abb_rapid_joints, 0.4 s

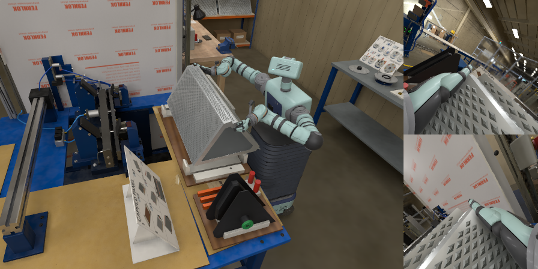R joints 79 86 -44 128 62 -105 -161, 580 -304 1193, 94 28 -18, 27 -96 -6, 0, tips 56 80 66, 20 42 58, 4 39 46. L joints 90 89 -58 127 61 -100 -158, 585 302 1191, 94 -29 -18, -28 -96 7, 0, tips 56 -80 66, 20 -42 57, 4 -39 46. Torso joints 192. Base. Camera 1090 1257 1984, -28 -73 -62, -95 31 5
T_ROB_R: MoveAbsJ [79.2,86.0,-44.4,127.6,62.2,-105.1,-161.1], vmax, fine, tool0;
T_ROB_R: g_MoveTo 0.0;
T_ROB_R: Set_thumb [55.5,80.5,66.1];
T_ROB_R: Set_index [19.5,42.4,58.2];
T_ROB_R: Set_middle [4.5,38.8,46.3];
T_ROB_L: MoveAbsJ [89.6,89.0,-58.0,127.4,61.1,-99.8,-158.4], vmax, fine, tool0;
T_ROB_L: g_MoveTo 0.0;
T_ROB_L: Set_thumb [55.7,-80.5,65.9];
T_ROB_L: Set_index [19.5,-41.9,57.2];
T_ROB_L: Set_middle [4.1,-38.6,45.9];
Set_torso [191.8];
Set_base [0.0,0.0,0.0];

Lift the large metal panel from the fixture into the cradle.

T_ROB_R: MoveAbsJ [78.7,84.7,-45.5,127.2,62.3,-107.1,-160.1], vmax, fine, tool0;
T_ROB_R: Set_thumb [53.7,81.0,67.5];
T_ROB_R: Set_index [19.5,41.9,54.8];
T_ROB_R: Set_middle [4.6,41.3,44.2];
T_ROB_L: MoveAbsJ [89.6,87.0,-59.0,127.8,62.7,-104.3,-156.2], vmax, fine, tool0;
T_ROB_L: Set_thumb [54.0,-80.6,67.2];
T_ROB_L: Set_index [19.4,-41.5,54.1];
T_ROB_L: Set_middle [4.3,-40.9,43.6];
Set_base [-0.1,0.0,0.0];
